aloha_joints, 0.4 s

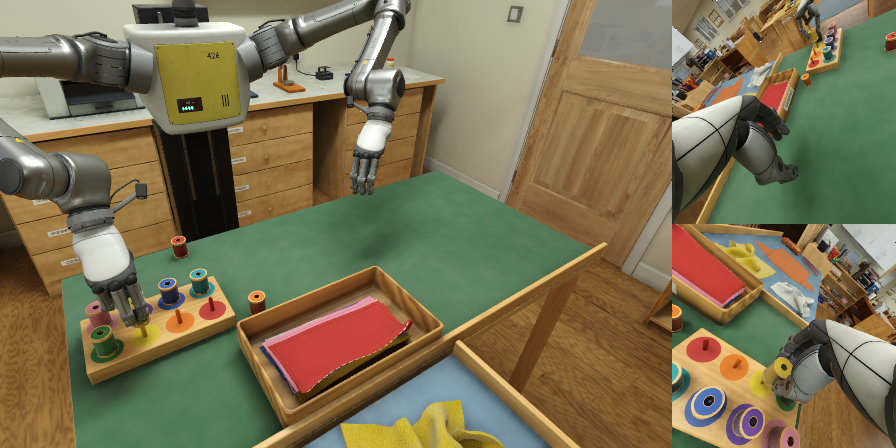R joints 89 69 -104 85 -102 36 -133, 713 -326 868, 0 0 -100, 100 0 0, 24, tips 15 30 134, 27 72 136, 7 69 135, -11 46 61. L joints 110 71 -123 118 92 -19 15, 628 217 937, 0 0 -100, -64 77 0, 50, tips 13 -18 134, 25 -84 135, 7 -83 135, -11 -84 131. Torso joints 645. Base. Camera 1289 -303 1360, -69 47 -55, 54 84 4
[1.919, 1.243, -2.140, 2.064, 1.602, -0.332, 0.262, 0.48, 0.013, -0.018, 0.134, 0.025, -0.084, 0.135, 0.007, -0.083, 0.135, -0.011, -0.084, 0.131, 1.557, 1.203, -1.812, 1.482, -1.779, 0.634, -2.330, 0.23, 0.015, 0.030, 0.134, 0.027, 0.072, 0.136, 0.007, 0.069, 0.135, -0.011, 0.046, 0.061, 0.645, 0.000, 0.000, 0.000]

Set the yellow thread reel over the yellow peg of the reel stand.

[1.919, 1.243, -2.140, 2.064, 1.602, -0.332, 0.262, 0.48, 0.013, -0.018, 0.134, 0.025, -0.084, 0.135, 0.007, -0.084, 0.135, -0.011, -0.085, 0.132, 1.553, 1.200, -1.813, 1.482, -1.786, 0.630, -2.324, 0.09, 0.015, 0.046, 0.130, 0.025, 0.062, 0.133, 0.007, 0.064, 0.134, -0.011, 0.045, 0.061, 0.645, 0.000, 0.000, 0.000]
